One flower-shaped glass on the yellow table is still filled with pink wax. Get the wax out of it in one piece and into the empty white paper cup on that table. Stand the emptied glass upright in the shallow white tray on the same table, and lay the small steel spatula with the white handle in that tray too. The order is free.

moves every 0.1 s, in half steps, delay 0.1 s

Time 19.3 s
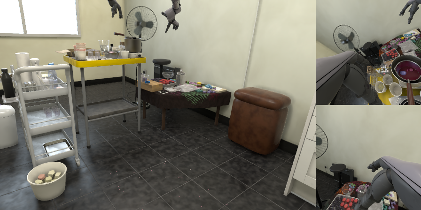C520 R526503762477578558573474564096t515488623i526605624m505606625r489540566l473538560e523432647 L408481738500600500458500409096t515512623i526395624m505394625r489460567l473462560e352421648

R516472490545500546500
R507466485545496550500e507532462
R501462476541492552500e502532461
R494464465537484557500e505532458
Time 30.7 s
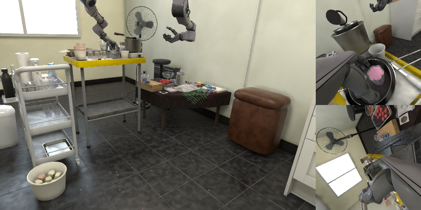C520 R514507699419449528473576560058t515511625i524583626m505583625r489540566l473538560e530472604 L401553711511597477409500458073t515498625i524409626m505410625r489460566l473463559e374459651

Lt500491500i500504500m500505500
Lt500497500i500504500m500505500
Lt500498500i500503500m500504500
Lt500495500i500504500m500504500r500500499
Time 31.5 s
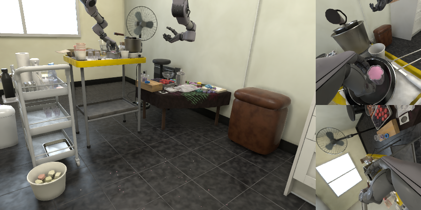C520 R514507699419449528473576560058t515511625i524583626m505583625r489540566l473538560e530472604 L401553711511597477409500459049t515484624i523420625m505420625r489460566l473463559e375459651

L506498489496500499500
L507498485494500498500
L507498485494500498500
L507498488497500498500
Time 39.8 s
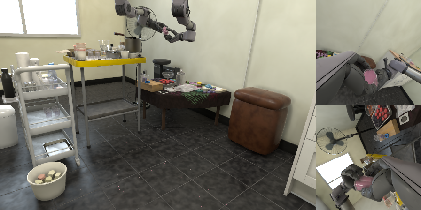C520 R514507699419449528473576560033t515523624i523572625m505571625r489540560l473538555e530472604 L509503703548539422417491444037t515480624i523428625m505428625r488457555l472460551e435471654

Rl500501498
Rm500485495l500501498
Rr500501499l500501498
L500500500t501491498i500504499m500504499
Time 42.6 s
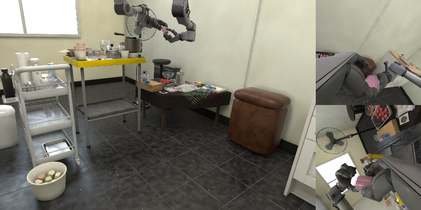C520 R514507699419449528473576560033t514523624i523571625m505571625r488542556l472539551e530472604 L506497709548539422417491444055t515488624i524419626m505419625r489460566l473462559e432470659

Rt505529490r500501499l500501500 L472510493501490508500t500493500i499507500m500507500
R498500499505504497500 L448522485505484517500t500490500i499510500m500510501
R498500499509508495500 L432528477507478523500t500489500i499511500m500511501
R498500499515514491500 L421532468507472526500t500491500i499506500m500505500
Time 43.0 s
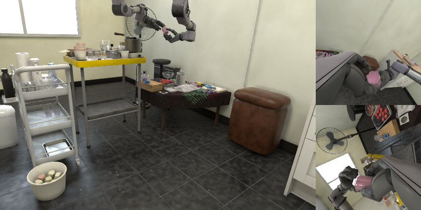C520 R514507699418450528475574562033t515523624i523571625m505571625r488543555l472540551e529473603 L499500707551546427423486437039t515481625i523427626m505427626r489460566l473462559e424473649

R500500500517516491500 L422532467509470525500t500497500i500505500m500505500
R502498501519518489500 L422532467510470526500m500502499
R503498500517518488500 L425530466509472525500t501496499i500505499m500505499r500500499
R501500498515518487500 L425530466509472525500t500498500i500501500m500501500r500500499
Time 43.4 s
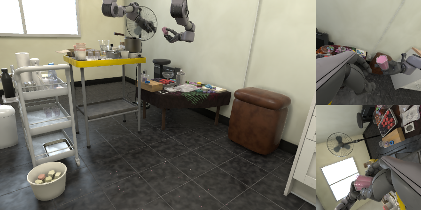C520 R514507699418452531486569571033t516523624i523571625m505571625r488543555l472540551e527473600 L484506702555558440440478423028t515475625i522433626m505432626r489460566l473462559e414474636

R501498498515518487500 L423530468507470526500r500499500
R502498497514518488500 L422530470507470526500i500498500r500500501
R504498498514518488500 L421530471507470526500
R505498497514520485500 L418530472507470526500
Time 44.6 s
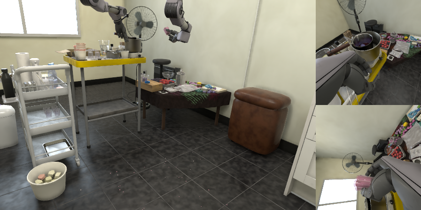C520 R517507697421467552536543583033t516523624i523571625m505571625r488543555l472540551e518475584 L433526686535592482512477404026t515474625i522433625m505434626r489460567l473462559e394462594

R510498490508520483500 L418540472505470529500
R510498490504518485500 L420542473505470529500
R509500492503514487500 L421544474506470528500
R504500498502508494500 L426546475507472526500
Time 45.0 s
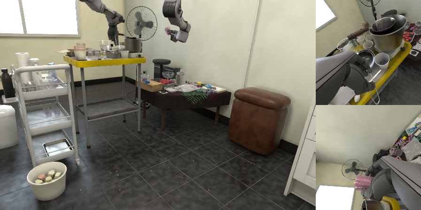C520 R520507695425474561552534578033t516523624i523571625m505571625r488543555l472540551e515474579 L415534681518598491536484408026t515474625i522433625m505433626r489460567l473462559e392457589

L430546476509472525500
L448534482508478519500
R500498500500500500500 L467522490506486512500
Rt503530490i499484496 L485512496502494507500
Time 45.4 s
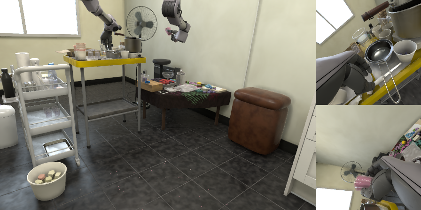C520 R520507695427475563556532577033t516523624i523571625m505571625r488543555l472540551e515474578 L400542677503600498554497416026t515474625i522433625m505433626r489460567l473462559e391456587

L493506499
L497502500502498501500
hold
L501500498500500500500
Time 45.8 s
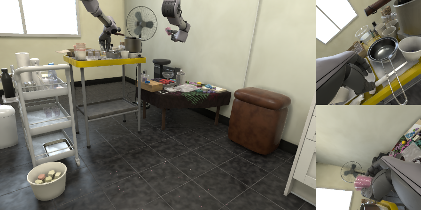C520 R520507695427476563556532577033t515523624i523571625m505571625r488543555l472540551e514474578 L398544677500600500557500418026t515474625i522433625m505433626r489460567l473462559e391456588

hold
hold
L502508507500498500500
L505518514500496500500
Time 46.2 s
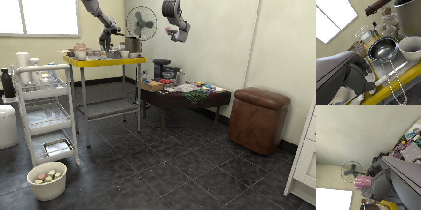C520 R520507695427476563556532577033t515523624i523571625m505571625r488543555l472540551e515474578 L398544677500600500557500418026t515474625i522433625m505433626r489460567l473462559e391457588

R502500501 L508532522500494500500
L509544525500494500500
L506552518500496500500
L504552508
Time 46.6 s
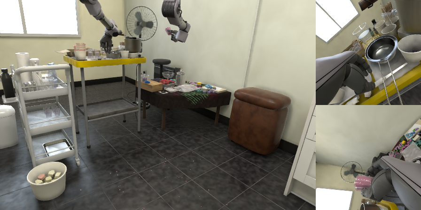C520 R520507695427476563556532577033t515523624i523571625m505571625r488543555l472540551e515474578 L399550680500600500560500420026t515474625i522433625m505433626r489460567l473462559e394461593

L502544501
L500532500
L500524500
L500520500
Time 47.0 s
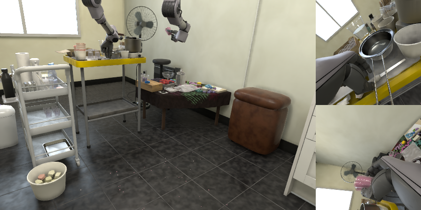C520 R520507695427476563556532577033t515523624i523571625m505571625r488543555l472540551e515474578 L400559681500600500560500420026t515474625i522433625m505433626r489460567l473462559e397464597

L500518500
L500516500
L500510500
Lt501500500m500499500
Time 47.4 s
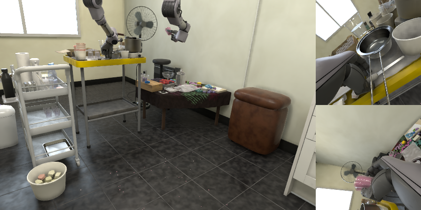C520 R520507695427475563556532577033t515523624i523571625m505571625r488543555l472540551e515474578 L400562682500600500560500420025t514474624i522433625m505434625r489460567l473462559e398465599

L500510497t501499500
hold
Lt502499500
hold
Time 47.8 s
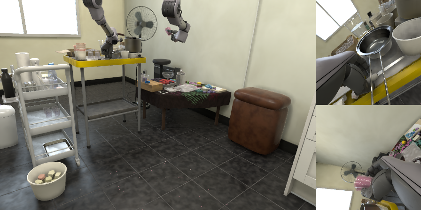C520 R520507695427475563556532577033t515523624i523571625m505571625r488543555l472540551e515474578 L400562682501600500560500420026t514474624i522433625m505434625r489460567l473462559e398465599

Lt501498500i500501500m500501500
Lt501495500i500504500m500504500
hold
Li500504500m500505500
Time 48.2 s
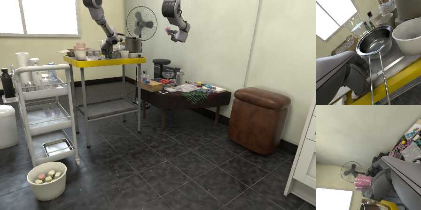C520 R520507695427475563556532577033t515523624i523571625m505571625r488543555l472540551e515474578 L400562682501600500560500420024t514474624i522434625m505436625r489460567l473462559e398465599

Lt501494500i500505500m500505500
Lt501494500i500505500m500505500
Lt501493500m500505500
Lt501492499i499505500m500505500
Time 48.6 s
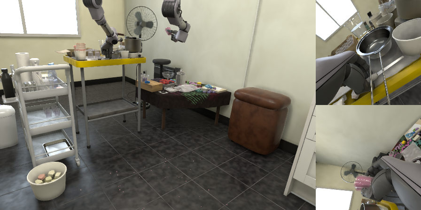C520 R520507695427475563556532577033t515523624i523571625m505571625r488543555l472540551e515474578 L400562682501600500560499420018t514473625i522439625m505441625r489460567l473462559e398465599

Lt501497499i500505500m500500499
Li500504500m500499499
Lt503480494i499507497m500508496r500500498l500500499
Lt505464486i499513494m500515493r500500497l500500497
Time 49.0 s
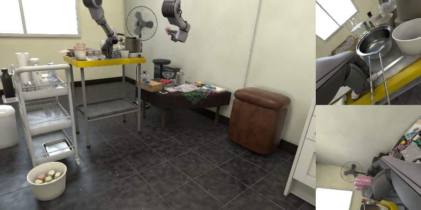C520 R520507695427475563556532577033t515523624i523571625m505571625r488543555l472540551e515474578 L400562682501600500560500420016t513474625i521443626m505442625r489460567l473462559e398465599

Lt507454478i499519490m500520490
Lr500500497
Lt507458479r500500497l500500498
Ll500500498
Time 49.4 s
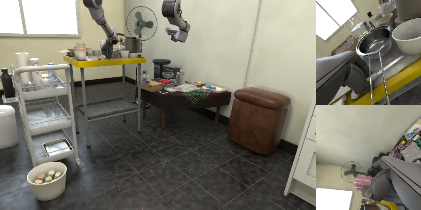C520 R520507695427475563556532577033t515523624i523571625m505571625r488543555l472540551e515474578 L400562682501600500560500420011t513470624i521443625m505444625r489460563l473462556e398465599

Lm500520489r500500497l500500498
Ll500499498
Lr500499497l500499498
hold
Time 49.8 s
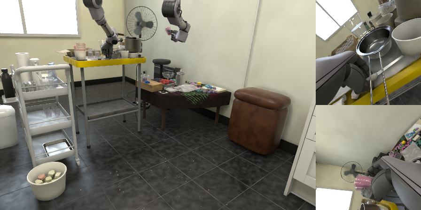C520 R520507695427475563556532577033t515523624i523571625m505571625r488543555l472540551e515474578 L400562682500600500560500420011t513469624i521443625m505444625r489460559l473462554e398465599

L498498496r500499498l500499498
L499486494
L497472490t507459480r500499498
L501464483500502500500t506463483i499518492m500518490l500499499
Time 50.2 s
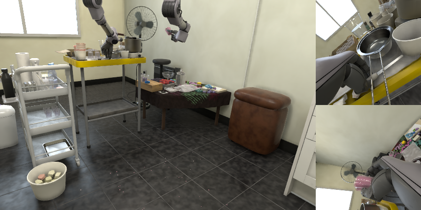C520 R520507695427476563556532577033t515523624i523571625m505571625r488543555l472540551e515474578 L400561681500600500560500420011t514469624i521443625m505444625r488459557l472461552e397465598

L501470460500506500500t505468487i499515494m500516492r500499499l500499500
L504480437500510500500t504473490i499512495m500514493r500499501
R498500499501502496500 L511488412500514500500t503478493i499510496m500511494r500500502l500501502
R498502499501504493500 L521490405500518500500t503483495i499507497m500509495r500501503
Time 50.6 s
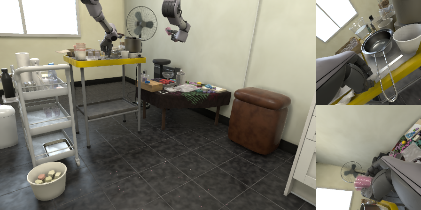C520 R520507695427476563556531577033t515523624i523571625m505571625r488543555l472540551e514474578 L400555671500600500556500417011t514469624i521443625m505444625r488457557l472460551e396457586

R500500500502506491500 L530484407500524500500t502485496i500506498m500508496l500501502
R500500500500506490500 L535470426498528499500r500501502l500501502
R499500502500506490500 L537448473500534497500r500500502
R499502502500506490500 L537430524501538496500t502482495
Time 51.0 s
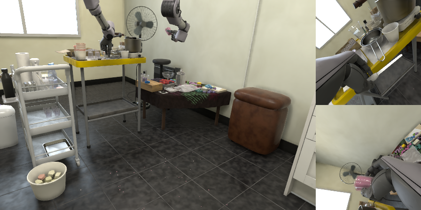C520 R520507695428480566561527575033t515523624i523571625m505571625r488543555l472540551e513474577 L407550654500600499541499409013t514471625i521443625m505444625r488459559l473461554e397448573

R499500502502506491500 L541422552504540495500
R500500500500504490500 L542428553505538497500t502480494i499508497m500509496
R500502497500504490500 L545436550510538497500
R500502500501506488500 L545440550512538497500t502478493i499509497m500510495
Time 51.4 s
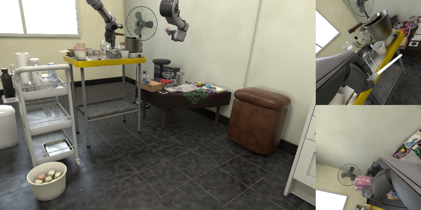C520 R520507695429484568565523573033t515523624i523571625m505571625r488543555l472540551e511474577 L414536662502600501517501401012t514470625i521442625m505444625r488458561l473462554e398446571

R499500502503506490500 L545444550514538498500
R499500502502506491500 L545448550517538498500t502476492i499510496m500512494r500500499
R498500499499506492500 L546452549520536498500
R498500499499504492500 L546454549521534499500
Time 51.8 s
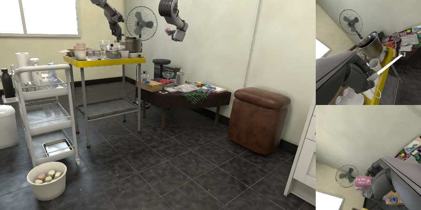C520 R520508695431489571569517570033t515523624i523571625m505571625r488543555l472540551e510474576 L424524673506599510490511401012t514470625i521443625m505444625r488458561l473462554e401448572

R500500500501502496500 L549458548523534500500
R502500501 L551460548526534500500
L553462546526532500500
L554462547527530501500
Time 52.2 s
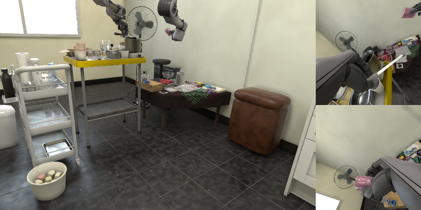C520 R520508695432491573571514569033t515523624i523571625m505571625r488543555l472540551e509473576 L436514685511596527464529411012t513470625i521443625m505444625r488459560l473462554e404453576

L554464547528528499500
R500500500 L555466546528528499500
L557466547530528501500
L560466547530528501500
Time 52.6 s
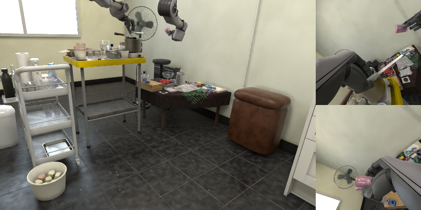C520 R520508695432491573571515569033t515523624i523571625m505571625r488543555l472540551e509473576 L446507694517590541449543425012t513470625i521443625m505444625r488459560l473462554e407457581

L564466548531528499500
L565468546531526499500
L567470545531526499500
L570468544531526499500
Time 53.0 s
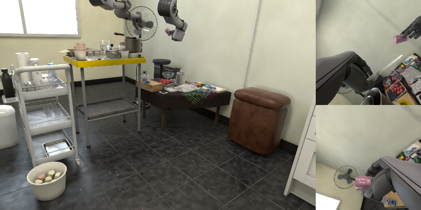C520 R520508695432491573571515569033t515523624i523571625m505571625r488543555l472540551e509473576 L461499706527578557436559450012t513470625i521443625m505444625r488459560l473462554e411464592

L570468544531526499500
L571468543531524499500
L571468543532526497500
L572468541532526497500
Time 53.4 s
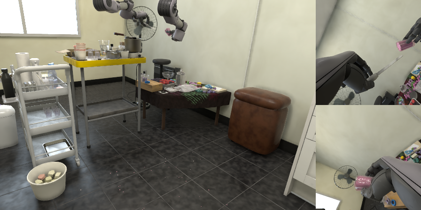C520 R520508695432491573571515569033t515523624i523571625m505571625r488543555l472540551e509473576 L474492714537565566430567473012t513470625i521443625m505444625r488459560l473462554e413469600

L568468540532526497500
L566468539532526495500
L562466538532526495500
L557468534529524495500
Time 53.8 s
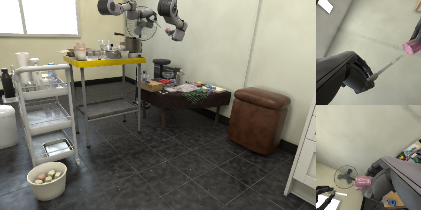C520 R520508695432491573571515569033t515523624i523571625m505571625r488543555l472540551e509473576 L490484722551547572430571503012t513470625i521443625m505444625r488459560l473462554e415473616

L552486515522518494500i499509497m500513493
L545508494515512497500
L532520479507508498500
L519520479
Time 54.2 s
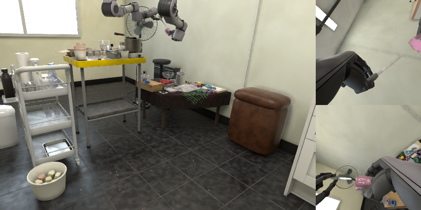C520 R520508695432491573571515569033t515523624i523571625m505571625r488543555l472540551e509473576 L502481725562532572434571524012t514470625i521443625m505444625r488459560l473462554e419475626

L508514486
hold
Rt505530489m500485494
hold
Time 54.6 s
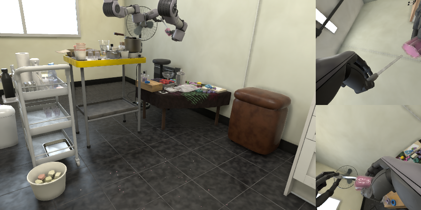C520 R520508695432491573571515569033t515523624i523571625m505571625r488543555l472540551e509473576 L504483723563532571435572525012t514470625i521443625m505444625r488459560l473462554e420475625

hold
L504508498503504500500
L511514496506506499500
L514516495506508499500
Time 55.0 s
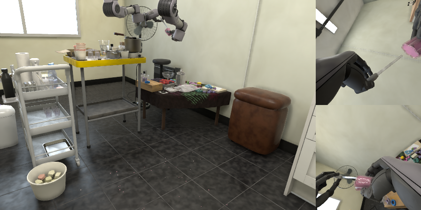C520 R520508695432491573571515569033t516523624i523571625m505571625r488543555l472540551e509473576 L504484723564531570435571527012t514470625i521443625m505444625r488459560l473462554e420475626

L514516495504510498500
L512512501
L511506506
L509506502
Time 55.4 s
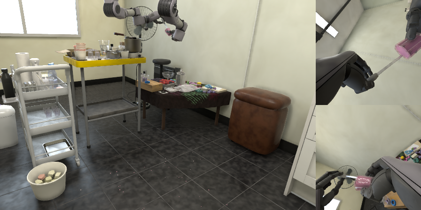C520 R520508695432491573571515569033t516523624i523571625m505571625r488543555l472540551e509473576 L507487722567529568437571532012t514470625i521443625m505444625r488459560l473462554e420475629

L505508494
L506510489499504502500
Rt503530490i499484496 L508512486498506503500
Rt503532489i499483496m500485495 L511512486
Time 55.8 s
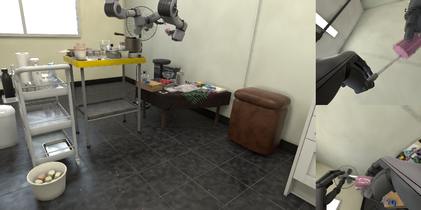C520 R520508695432492573571515569033t516523624i523571625m505571624r488543555l472540551e509473576 L509488721568529567438571533012t513470625i521443625m505444625r488459560l473462554e422475629

Rt504536486i499481494m500483493 L510514485499502502500
Rt505538485i499480494m500482493 L508512486
L507510491499502502500
R502500501501498498500 L510506500493510505500
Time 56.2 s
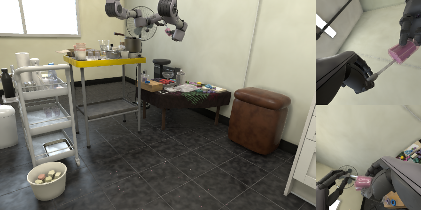C520 R520508695432491573571515569033t515523624i523571625m505571624r488543555l472540551e509473576 L510491718569531566437571533012t513470625i521443625m505444625r488459560l473462554e424475627

R502500501502496497500 L513504510489516507500
R503500502504494495500t505539483i499480494m500481492 L515504517488518509500
R502500501505494497500 L516504515489516507500
R502500501504494498500 L515502514491512505500
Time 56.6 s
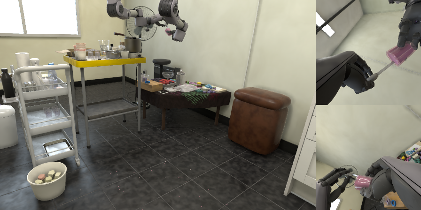C520 R520508695430492571570513570032t517523624i523571625m505570624r488543555l472540551e510474576 L513492719573537557437570535012t513470625i521443625m505444625r488459560l473462554e426475632

R502500501504494498500 L512500514492510507500
R500500500504492498500t501539483i499479494m500483494 L510498516493510505500
L509496517495508503500
R497502498502494497500t498539483 L508496516496506502500
